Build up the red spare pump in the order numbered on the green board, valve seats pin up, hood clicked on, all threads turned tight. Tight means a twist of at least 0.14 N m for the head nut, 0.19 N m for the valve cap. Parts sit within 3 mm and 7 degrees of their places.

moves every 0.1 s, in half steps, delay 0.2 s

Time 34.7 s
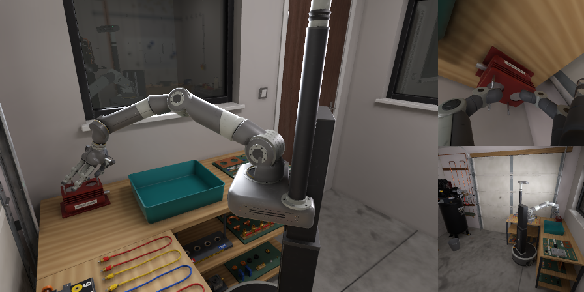C522 R344651518465594502466489407032t500471657i530625657m500527660r470624658e462557504

R475500496491488505500t500496500
R486500499
hold
hold
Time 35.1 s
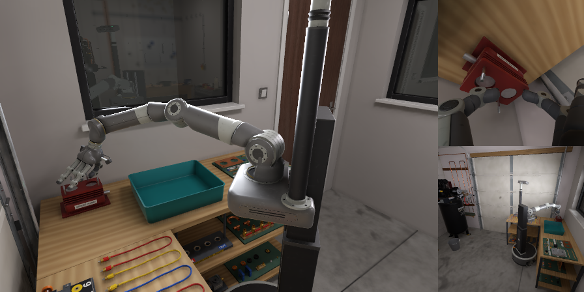C522 R338651517463592491477481405042t500466658i530625657m500532660r470624658e459568504

R500498500500500500500
hold
hold
R500518500
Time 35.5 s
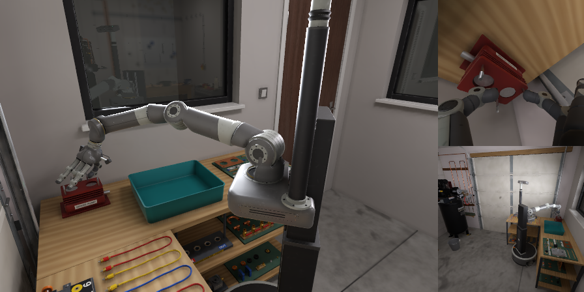C522 R337651517462592490477480405044t500465658i530625657m500533660r470624658e458570503

R500536503500502500500
R500540503
R501534499
R501528499
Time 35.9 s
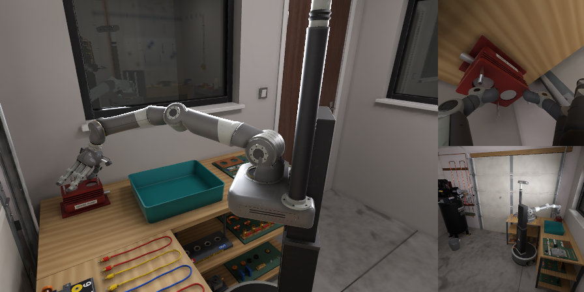C522 R337655517462592490477480405044t500465658i530625657m500533660r470624658e458572503

R500524500
R500516500
hold
hold
